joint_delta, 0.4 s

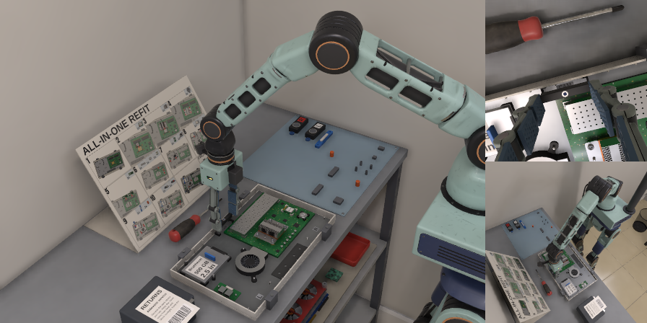R joints -24 55 -10 84 13 42 9, 573 171 54, 0 0 -100, 0 -100 0, 59. Torso joints 442. Base. Camera -136 1072 1077, 47 -65 -60, -83 -56 -3

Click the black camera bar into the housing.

R504525505488501488495488 B500500500
